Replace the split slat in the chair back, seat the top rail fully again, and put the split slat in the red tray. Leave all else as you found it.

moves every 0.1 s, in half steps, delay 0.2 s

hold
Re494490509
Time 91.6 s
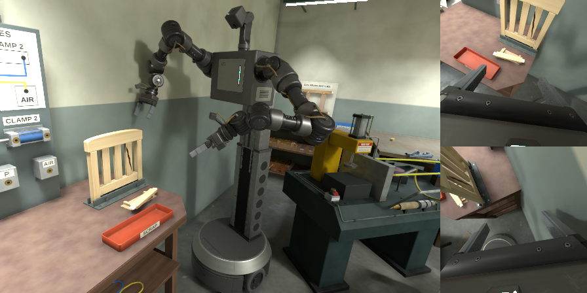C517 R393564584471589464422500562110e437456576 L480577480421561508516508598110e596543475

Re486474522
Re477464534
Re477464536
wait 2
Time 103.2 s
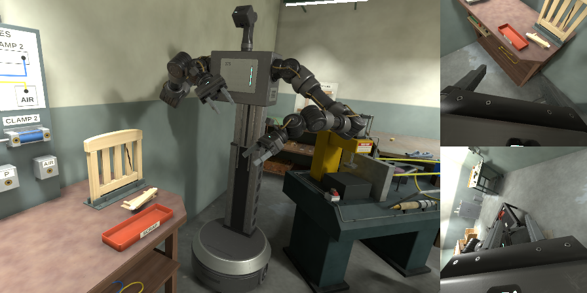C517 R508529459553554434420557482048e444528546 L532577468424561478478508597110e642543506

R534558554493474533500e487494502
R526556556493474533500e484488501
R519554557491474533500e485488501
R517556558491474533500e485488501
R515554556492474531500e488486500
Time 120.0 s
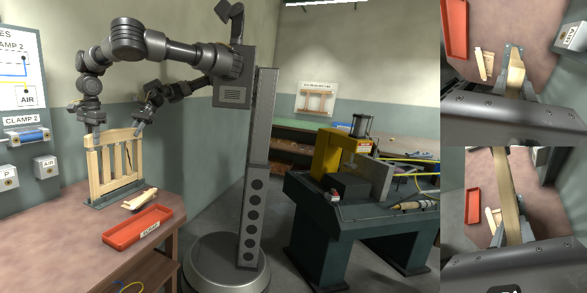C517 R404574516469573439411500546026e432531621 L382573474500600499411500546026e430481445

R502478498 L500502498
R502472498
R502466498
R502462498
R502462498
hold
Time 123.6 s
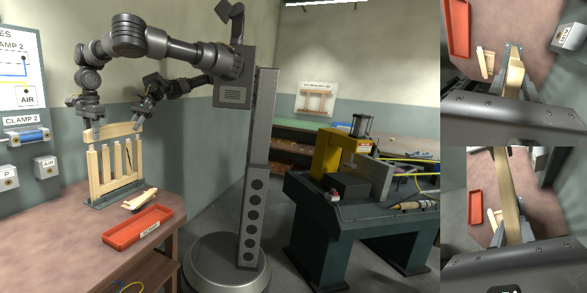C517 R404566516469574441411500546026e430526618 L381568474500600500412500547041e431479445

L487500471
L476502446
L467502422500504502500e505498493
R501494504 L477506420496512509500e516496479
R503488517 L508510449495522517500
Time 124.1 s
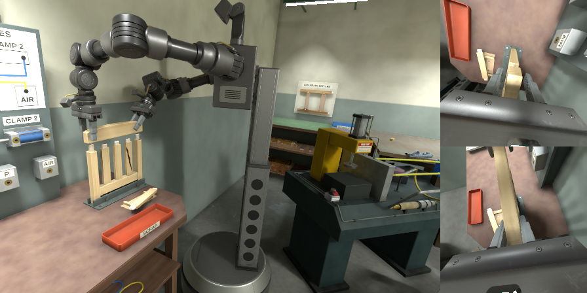C517 R404566516469575441411500546026e430525618 L379568469500600500412500547045e431479445

R505480525 L538514483491530523500
R504472529498500502500 L554512505493534525500
R505464527 L557512513493536525500
R502462523496500501500 L554514515493534525500
R501464516 L550516516493534525500
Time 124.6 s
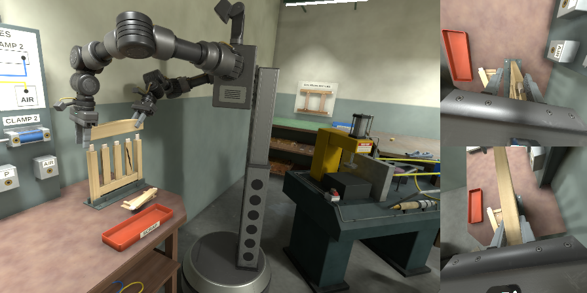C517 R405563520469575441411500546026e429524622 L381571458486599497423491563045e441479433

R502472513498500502500 L547518520493534525500
R502480509 L544518525493534523500
L541520531491534523500
R500494502498500502500 L536518536491534525500
R500498500 L531520541493534525500
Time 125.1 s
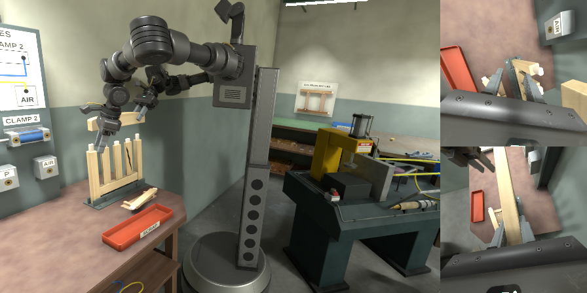C517 R405556524469574440411500547026e427520625 L394575462465594498447482583045e455484422

L526520546493534525500
R502498500498500502500 L523522549493534525500e521530488
L522522555493536525500
L519522557493536523500
L517522560493534523500
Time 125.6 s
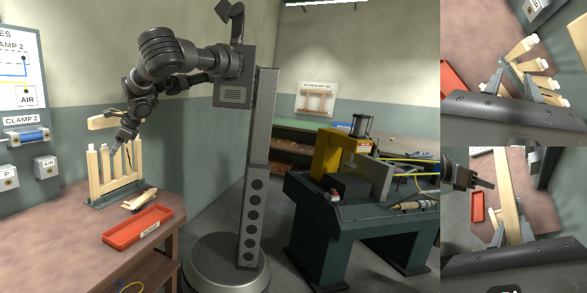C517 R405556524468573440411500547026e427520625 L401580472446584505478480595045e461491417

R500498500 L514522562495534526500
L514524562495536526500
L515522560493536527500
L514522562493536527500
L516522562493534527500
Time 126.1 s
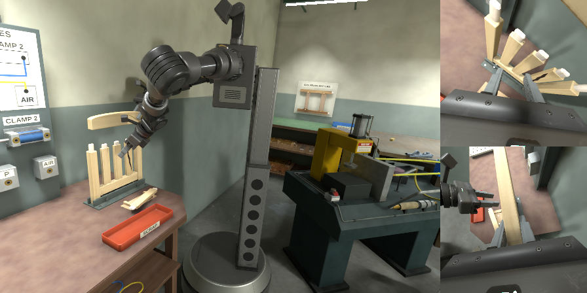C517 R405556524468573440412500547026e427521626 L405586487434573518510485598045e464503416

L512522564493534525500e487564526
L508524565493534525500e480558531
L494524560496528522500
L476524548497516514500
L463518533499506506500
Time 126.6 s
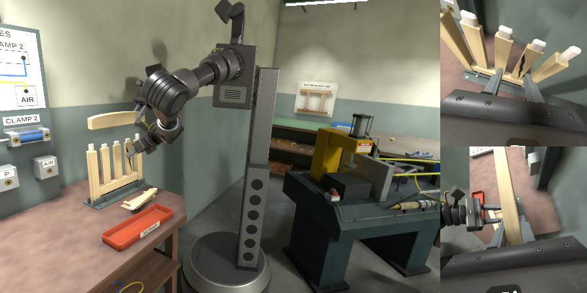C517 R405556524468573440411500547026e427520626 L408591502427560534540496592045e462518421

L463510521
L475504513
L489500506
hold
hold
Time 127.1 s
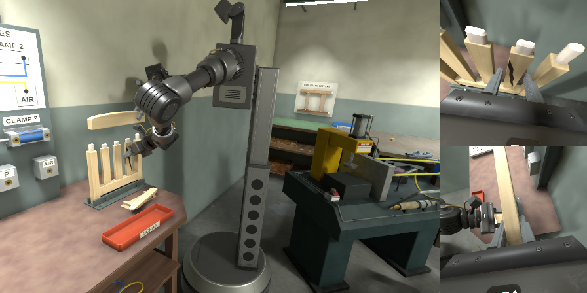C517 R405556524468573440412500547026e427520626 L401595510426556538546500589045e456523428

hold
L500500500500500500460
L500500500500500500460
L502500500500500500460
L502500500500500500460
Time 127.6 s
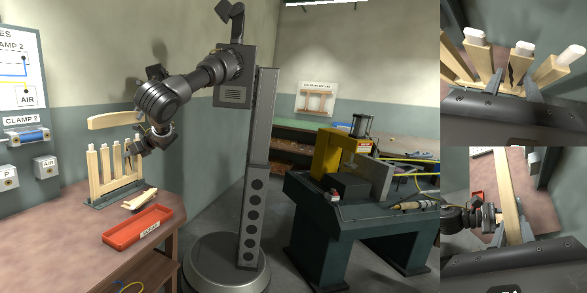C517 R405556524468573440412500547026e427520626 L401596510426556538546500589045e456523428

L502500500500500500490
L502500500500500500490
L502498500500500500490
L502484500
L502466500
L502448500
L509438498500498498500
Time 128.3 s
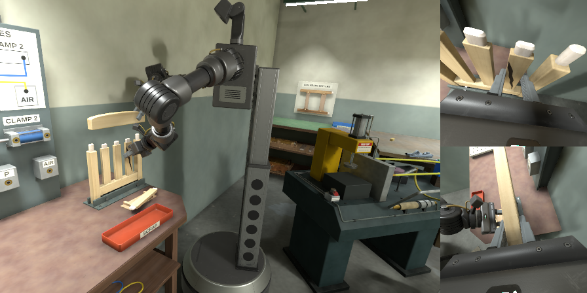C517 R405556524468573440412500547026e427520626 L401595510426556538546500589032e456523428

L529452487504494493500e513460476
L548476475505488483500
L552500461507482475500
L546512452508478471500e542468465
L538522444509478467500
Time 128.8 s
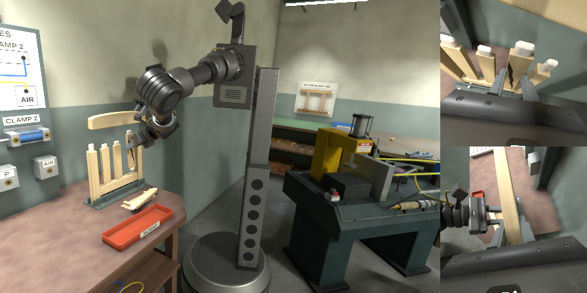C517 R405556524468573440412500547026e427521626 L406585508428559537543496590032e459515423

L530524443509478467500
L523526443509476467500
L519528445509476467500
L518528442509476467500
L518528440509476467500
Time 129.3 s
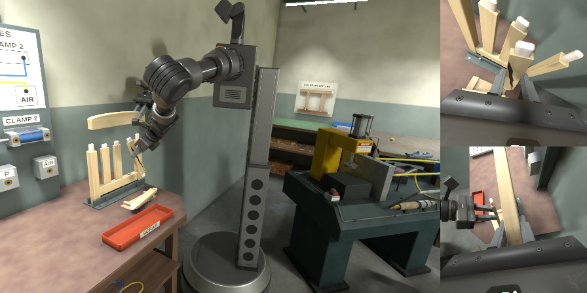C517 R405556524468573440412500547026e427520626 L415590495440574529522480596032e466506416

L520528443509476467500e518486489
L521528445509476467500
L521526445509476465500
L519526445511476467500
L519526445511476467500
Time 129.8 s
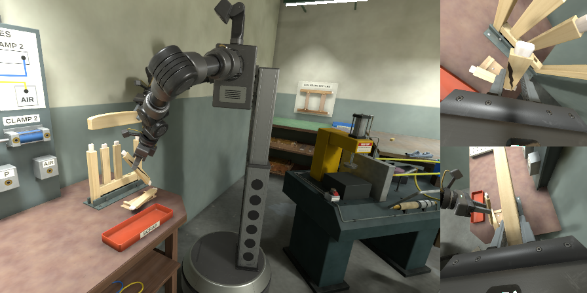C517 R405556524468573440412500547026e427521626 L419597480457587525495470595032e470501414

L521526445509476467500
L519524445509478467500
L519524445509478467500
L521524447509476467500
L521526447509476467500
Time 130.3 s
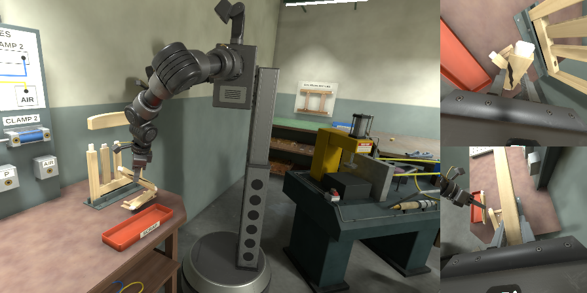C517 R405556524468573440412500547026e427520626 L424603467478594526468468589032e473499412

L520526449508478469500
L518528449508478469500
L518528449509476467500
L520530449509476467500
L520532451509476467500
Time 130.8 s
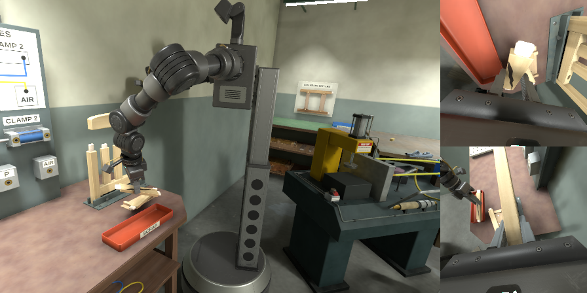C517 R405556524468573440412500547026e427520626 L428610453498595531443474578032e471500413

L520534453508478469500
L517536454508478469500
L517536454508478469500
L516534458508480471500
L513526466507482475500
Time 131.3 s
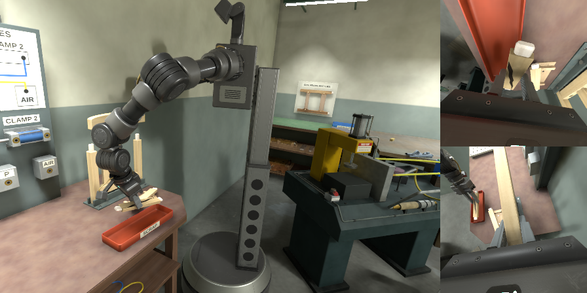C517 R405556524468573440412500547026e427520626 L433618441517590540423487563032e463507418

L509518477503488482500
L505512485502492488500
hold
hold
hold
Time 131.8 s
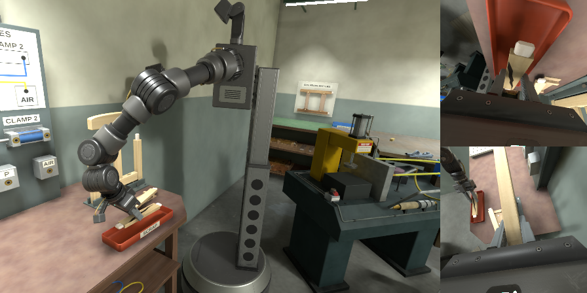C517 R405556524468573440412500547026e427520626 L435624434528583547414500551032e454517426

L502516500500498500500
L502532500
L504542501
L502540502
L502532502
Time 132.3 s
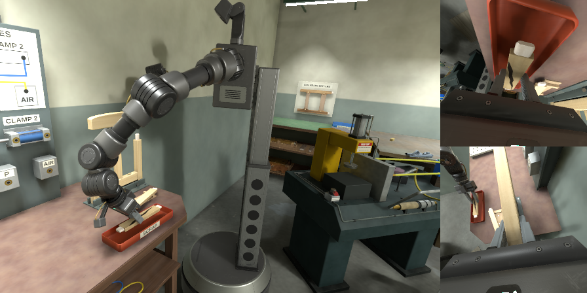C517 R405556524468573440412500547026e427520626 L436628433528583548413500550032e453520428

L502522502
L500510500
hold
L500500500
hold
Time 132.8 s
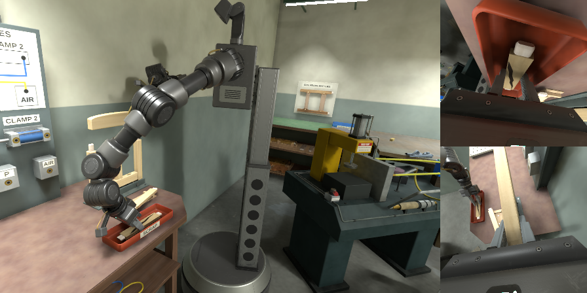C517 R405556524468573440412500547026e427520626 L436635434528583548413500550032e452527433

hold
hold
L500500500500500500513
hold
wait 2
L500496500
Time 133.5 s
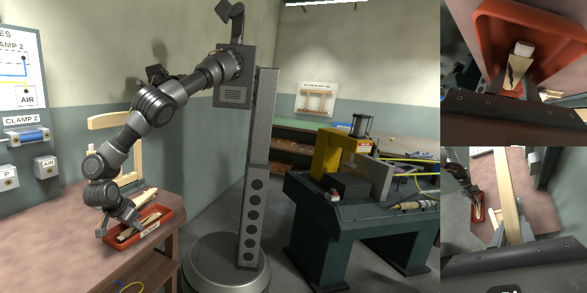C517 R405556524468573440412500547026e427520626 L436635433528583548413500550045e452528433

L500476498
L496454499500498500500
L491434515500494500500
L484430540500490500500e521426455
L479450575500484500500
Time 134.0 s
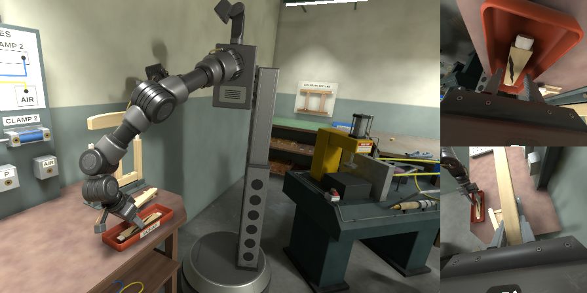C517 R405556524468573440412500547026e427520626 L435630433528583548413500549045e452524430

L475480603502480500500
L474500619502478500500
L473504617500478500500
L475502605500480500500
L478500589502482500500
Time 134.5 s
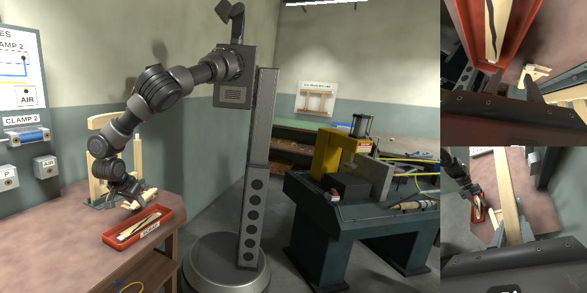C517 R405556524468573440412500547026e427521625 L430622455520583552407500536045e458514423

L486500562502486500500
L492500539
L496500520500496500500
hold
hold
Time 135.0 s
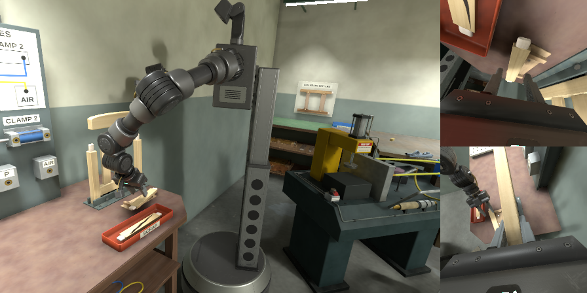C517 R405556524468573440412500547026e427520625 L426622472514583554403500525045e458517424

L502500500
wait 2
L504514511
L504530521
L505540525
L504538523
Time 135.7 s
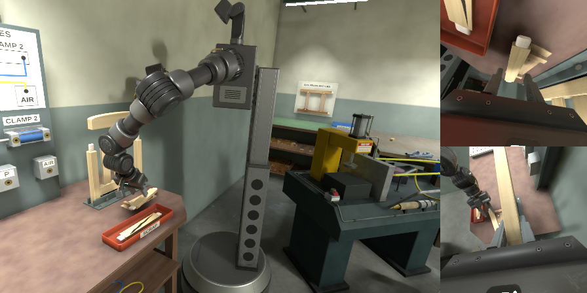C517 R405556524468573440412500547026e427521625 L426624473514583554403500524045e458517424

L505532515
L502524509e491514513
L502514502e495504507
hold
hold
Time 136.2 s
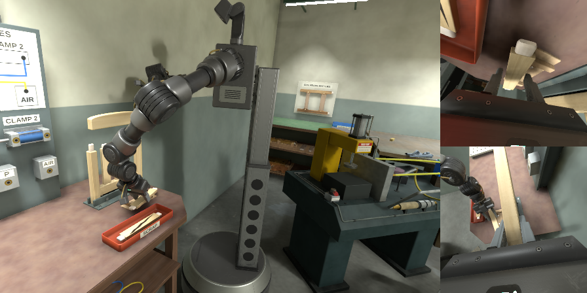C517 R405556524468573440412500547026e427520625 L427632477514583554403500524045e456524428

hold
L500498500500500500460
L500498500500500500460
L500498500500500500460
L502500500500500500467
L502496500
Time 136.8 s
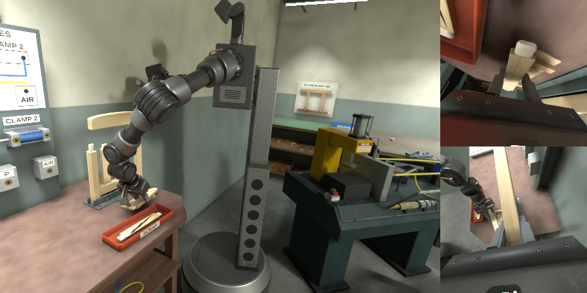C517 R405556524468573440412500547026e427520626 L427632477514583554403500524033e455524428

L502478502
L500456502499502504500
L496438507496508511500
L493430513492516521500
L491438516489524526500
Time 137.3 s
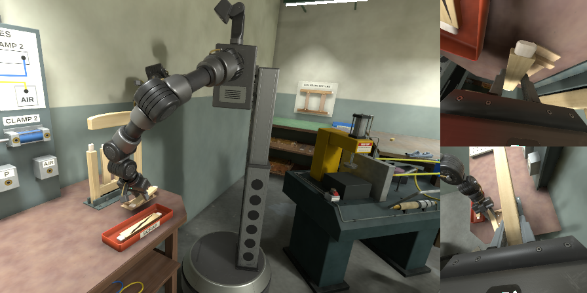C517 R405556524468573440412500547026e427520626 L427629477513583554403500525033e456521426

L490452518486526528500
L490462518486526528500
L488466518488526530500
L488468518488526530500
L490470518488526530500
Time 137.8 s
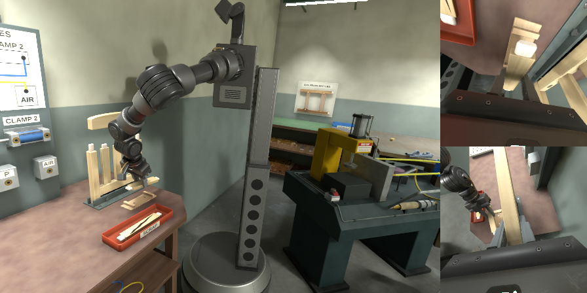C517 R405556524468573440412500547026e427520626 L425615481504590544411483543033e459512421

L488472518486524528500
L488474518486524528500
L488474520486526530500e496488499
L488474518488526530500e498488500
L490476518488526530500
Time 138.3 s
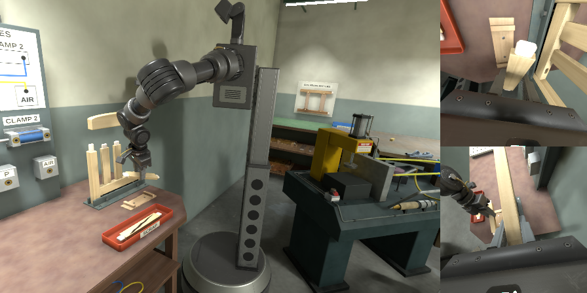C517 R405556524468573440412500547026e427520626 L422608485489593534429469563033e460509420

L490478518488524528500
L490480518486524528500
L488478520486524530500
L488478520486526530500
L488478520488526530500
